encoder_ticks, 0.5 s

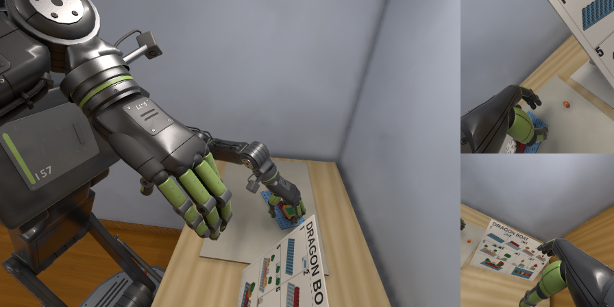R joints 106 27 -72 107 -105 103 -105, 463 -58 438, 0 0 -100, 100 0 0, 96, tips 15 -12 123, 21 106 124, 4 106 125, -13 107 122, -28 104 102. L joints 29 35 -24 96 25 -76 30, 553 285 99, -1 0 -100, -99 -11 1, 44, tips 15 -17 124, 24 -77 125, 7 -77 125, -10 -41 65, -21 -39 59. Torso joints 444. Base. Camera 611 -230 648, -35 77 -54, 91 41 -1
3259,2355,1228,3260,848,3218,853,96,15,-12,123,21,106,124,4,106,125,-13,107,122,-28,104,102,2374,2441,1778,3143,2331,1180,2388,44,15,-17,124,24,-77,125,7,-77,125,-10,-41,65,-21,-39,59,444,0,0,2048

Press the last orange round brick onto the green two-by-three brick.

3259,2355,1229,3261,848,3218,853,96,15,-12,123,21,106,124,4,106,125,-13,107,122,-28,104,102,2413,2389,1712,3051,2407,1285,2220,45,15,-17,124,24,-77,125,7,-77,125,-10,-40,66,-21,-39,59,444,0,0,2048
